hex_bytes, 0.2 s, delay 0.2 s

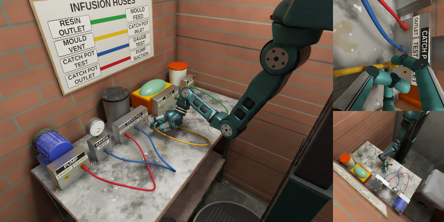R -63 650 770, -84 54 -4, -38 -53 75, 25, tips 0 29 107, 13 8 150, -16 9 151. Base. Camera 705, 0 57 82, 100 0 0

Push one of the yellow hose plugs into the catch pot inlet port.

7FE80E8088217F181BEE9800800800800800800800800800800800800
